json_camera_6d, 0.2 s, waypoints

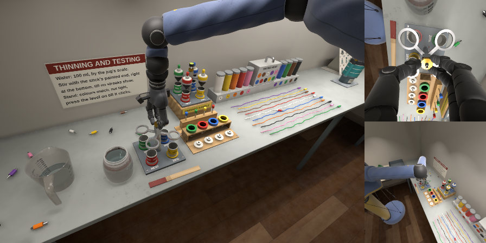R -103 5 779, -7 76 64, -52 -58 63, 16, tips 0 -19 176, 15 20 178, -15 18 178. Base. Camera 695, 7 -77 -63
{"arm": {"position": [-0.103, 0.005, 0.779], "rotation": [-0.849, 0.291, -0.442, -0.524, -0.577, 0.627], "gripper": 0.016, "thumb": [0.000, -0.019, 0.176], "index": [0.015, 0.020, 0.178], "middle": [-0.015, 0.018, 0.178]}, "base": [0.000, 0.000, 0.000]}

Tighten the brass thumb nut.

{"arm": {"position": [-0.104, 0.003, 0.778], "rotation": [-0.800, 0.339, -0.496, -0.596, -0.548, 0.586], "gripper": 0.019, "thumb": [0.000, -0.021, 0.176], "index": [0.015, 0.022, 0.178], "middle": [-0.015, 0.020, 0.178]}, "base": [0.000, 0.000, 0.000]}
